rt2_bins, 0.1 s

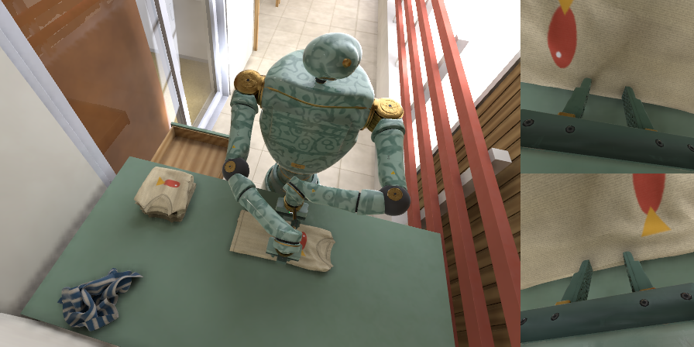R 537 15 833, -10 0 -100, -2 100 0, 46. L 401 12 832, 10 1 -99, 2 -100 -1, 46. Base. Camera 886 -24 1811, -57 -10 -82, -25 97 5

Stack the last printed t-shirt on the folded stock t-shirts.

0 128 128 124 128 128 128 148 128 128 125 128 128 128 148 128 128 128
